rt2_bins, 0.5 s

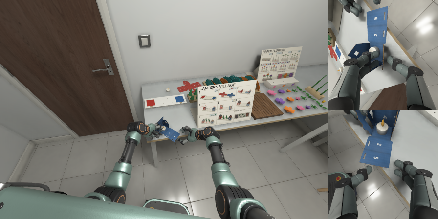R 560 -50 20, 30 62 -72, 94 -30 14, 50, tips 0 -34 146, 12 33 147, -12 33 147. L 550 107 49, 43 -37 -82, -72 41 -56, 16, tips 0 17 145, 12 -16 146, -12 -17 146. Base. Camera 131 10 795, 64 8 -77, 13 -99 0

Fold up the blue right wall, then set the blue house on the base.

0 128 128 128 128 128 128 153 128 128 128 128 128 128 128 128 128 128 128 128 128 128 128 241 128 126 129 128 131 128 128 132 129 128 128 128
